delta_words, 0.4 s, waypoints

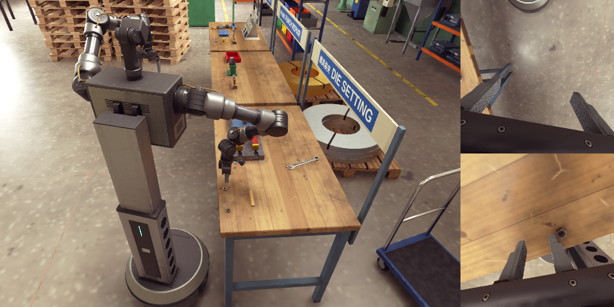R -2 1112 1178, 1 100 0, -8 0 -100, 35. L -481 716 1715, 0 100 0, -97 0 24, 110. Base. Camera 1163, 1 62 78, 100 -1 0

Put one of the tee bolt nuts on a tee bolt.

R left 7 down 10 near 42 ccw 9 L right 0 tipaway 0 B500500500
